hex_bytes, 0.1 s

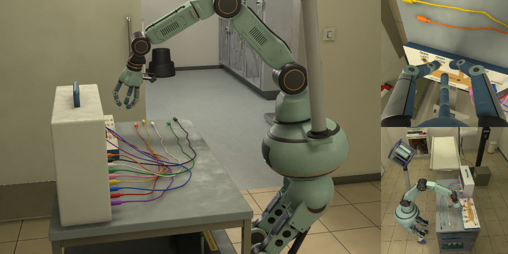R -264 488 1860, -30 94 14, -15 10 -98, 23, tips 0 -19 147, 17 10 147, -17 10 147. Base. Camera 621, 0 30 95, 100 1 0

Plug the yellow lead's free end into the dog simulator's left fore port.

85F78D8058737ED71CD6E800800800800800800800800800800800800
